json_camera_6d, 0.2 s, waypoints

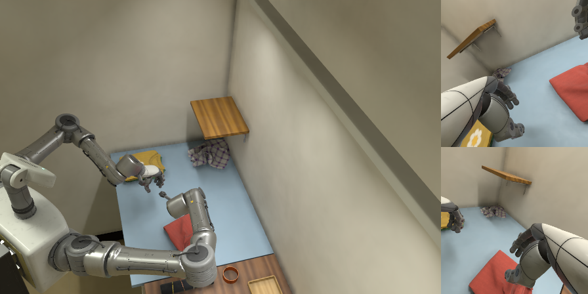R -153 266 1797, -29 53 80, 67 -48 56, 35, tips 14 25 134, 25 76 135, 7 76 135, -12 78 131. L -305 185 1941, -6 73 68, -73 43 -53, 40, tips 14 -23 134, 25 -79 136, 6 -79 136, -11 -79 131. Base. Camera 2435, 7 -73 -68
{"right": {"position": [-0.153, 0.266, 1.797], "rotation": [-0.682, -0.697, 0.221, 0.673, -0.479, 0.564], "gripper": 0.035, "thumb": [0.014, 0.025, 0.134], "index": [0.025, 0.076, 0.135], "middle": [0.007, 0.076, 0.135], "ring": [-0.012, 0.078, 0.131]}, "left": {"position": [-0.305, 0.185, 1.941], "rotation": [0.684, 0.529, -0.503, -0.727, 0.433, -0.533], "gripper": 0.040, "thumb": [0.014, -0.023, 0.134], "index": [0.025, -0.079, 0.136], "middle": [0.006, -0.079, 0.136], "ring": [-0.011, -0.079, 0.131]}, "base": [0.000, 0.000, 0.000]}

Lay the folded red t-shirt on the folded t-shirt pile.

{"right": {"position": [-0.152, 0.266, 1.797], "rotation": [-0.682, -0.697, 0.221, 0.673, -0.479, 0.564], "gripper": 0.035, "thumb": [0.015, 0.025, 0.134], "index": [0.025, 0.076, 0.135], "middle": [0.007, 0.076, 0.135], "ring": [-0.012, 0.077, 0.131]}, "left": {"position": [-0.315, 0.190, 1.942], "rotation": [0.738, 0.500, -0.453, -0.671, 0.470, -0.573], "gripper": 0.039, "thumb": [0.014, -0.023, 0.134], "index": [0.025, -0.079, 0.136], "middle": [0.006, -0.079, 0.136], "ring": [-0.011, -0.079, 0.131]}, "base": [0.000, 0.000, 0.000]}
